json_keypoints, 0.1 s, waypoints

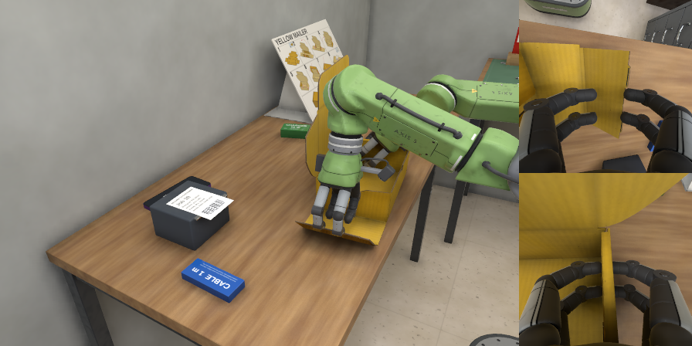R 581 -131 23, 66 -3 -75, 2 -100 6, 5, tips 19 -10 128, 18 11 129, -18 10 129, -18 -11 128. L 525 210 47, 0 21 -98, -5 98 21, 33, tips 18 31 131, 18 -19 128, -18 -19 128, -18 29 130. Base. Camera 322 804 512, 46 -75 -48, -87 -50 -5
{"right": {"points": [501.7, -127.1, 113.2, 580.4, -118.4, 22.2, 580.8, -143.3, 23.6], "thumb": [19.0, -10.1, 128.2], "index": [18.4, 10.8, 128.6], "middle": [-18.4, 10.1, 128.6], "ring": [-18.4, -11.0, 128.1]}, "left": {"points": [525.5, 184.7, 164.0, 523.8, 236.0, 52.3, 526.4, 183.9, 41.1], "thumb": [18.5, 30.6, 130.7], "index": [18.4, -18.8, 127.8], "middle": [-18.4, -18.9, 127.8], "ring": [-18.4, 29.5, 130.1]}, "base": [0.0, 0.0, 0.000]}

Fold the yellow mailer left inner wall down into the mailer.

{"right": {"points": [499.0, -127.3, 104.4, 579.8, -120.0, 15.4, 580.2, -140.0, 16.3], "thumb": [18.8, -2.9, 123.7], "index": [18.4, -5.5, 118.2], "middle": [-18.4, -5.4, 118.4], "ring": [-18.4, 2.6, 119.7]}, "left": {"points": [525.9, 188.0, 167.7, 523.6, 242.9, 57.8, 526.1, 192.4, 44.9], "thumb": [18.5, 27.6, 129.7], "index": [18.4, -20.8, 128.7], "middle": [-18.4, -20.9, 128.8], "ring": [-18.4, 22.5, 129.1]}, "base": [-0.1, -0.1, -0.001]}
